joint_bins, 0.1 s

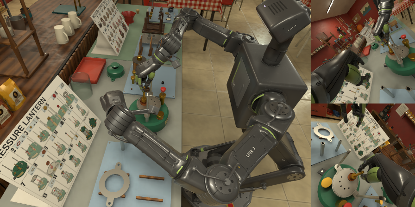R joints 103 27 -91 108 68 -70 61, 492 2 195, 5 2 -100, 90 43 6, 0, tips 6 40 124, 26 53 125, 6 44 69, -10 41 62, -22 40 57. L joints 84 52 -66 80 123 -63 -44, 563 191 244, 14 -36 -92, -36 85 -39, 24, tips 15 -20 124, 15 -74 125, 7 -44 74, -10 -40 66, -21 -39 60. Torso joints 339. Base. Camera 408 705 808, 3 -71 -71, -99 -9 5

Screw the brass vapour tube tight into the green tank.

128 128 128 128 128 128 128 0 130 127 129 127 128 128 128 128 129 128 128 128 128 128 128 128 128 128 128 128 128 128 62 128 128 128 128 128 128 128 128 128 128 128 128 128 128 128 128 128 128 128
